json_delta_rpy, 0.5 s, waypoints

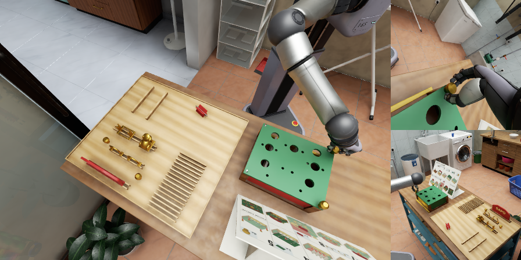R 477 -240 116, -1 -1 -100, 34 94 -2, 24, tips 11 20 104, 20 57 105, 5 56 105, -8 36 46. Base. Camera 604 -760 748, -47 11 -88, 27 96 -3

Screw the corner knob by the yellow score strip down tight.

{"arm": {"position": {"x": -1.1, "y": 2.1, "z": 0.3}, "rotation": {"roll": 0.9, "pitch": -1.0, "yaw": 72.3}, "grip": 0.33, "thumb": {"thumb_x": 0.0, "thumb_y": -1.9, "thumb_z": 0.1}, "index": {"index_x": 0.1, "index_y": 1.6, "index_z": 0.1}, "middle": {"middle_x": 0.0, "middle_y": 2.6, "middle_z": 0.0}, "ring": {"ring_x": 0.0, "ring_y": -1.0, "ring_z": 5.0}}, "base": {"forward": -0.3, "left": 0.0, "turn_left": 0.0}}
